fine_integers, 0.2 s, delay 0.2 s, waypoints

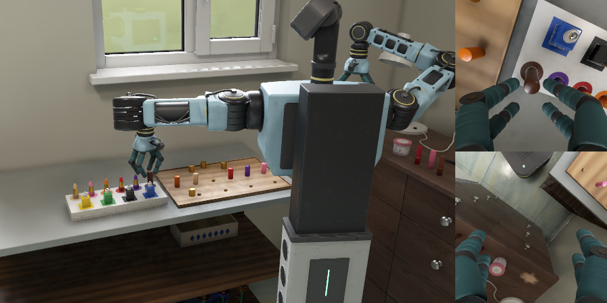R 422 -239 1121, 0 0 -100, 57 82 0, 112, tips 19 -66 131, 19 66 131, -19 66 131, -19 -66 131. L 376 489 864, 0 0 -100, -63 77 0, 29, tips 18 22 131, 19 -22 131, -19 -24 131, -19 24 131. Base. Camera -1201 407 1552, 92 -12 -36, -11 -99 3
42223,-23941,112131,-9453,-29928,42,11170,1860,-6586,13115,1857,6571,13121,-1857,6571,13121,-1857,-6572,13120,37578,48885,86397,10560,-29556,12,2873,1841,2247,13068,1857,-2246,13114,-1857,-2379,13057,-1857,2356,13064,0,0,0

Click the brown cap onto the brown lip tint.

42201,-23940,112136,-9391,-29952,39,11170,1860,-6583,13117,1857,6567,13123,-1857,6567,13123,-1857,-6567,13123,37528,48921,88819,10393,-29631,-42,605,1841,1107,13080,1857,-1192,13119,-1857,-1187,13095,-1857,1148,13102,38,-6,-2
